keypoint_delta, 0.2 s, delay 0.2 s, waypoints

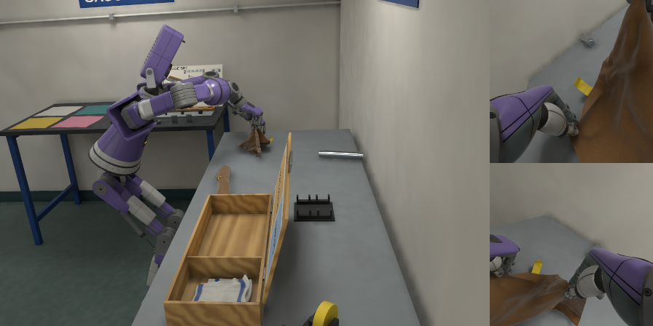R 7 624 2032, 0 99 14, 100 0 1, 0, tips 14 43 126, 16 54 126, 7 45 63, -10 43 56. L 21 735 2202, 0 100 0, -99 0 11, 0, tips 15 -42 126, 22 -53 126, 4 -49 126, -12 -47 122. Base. Camera 1628, -2 37 93, 100 6 0

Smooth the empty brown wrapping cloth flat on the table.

R485480491500500498500500498t505535483i507464481m500499501r500500500 L490460510496500500504500500t504464483i497523489m501511494r500500500 B500500500
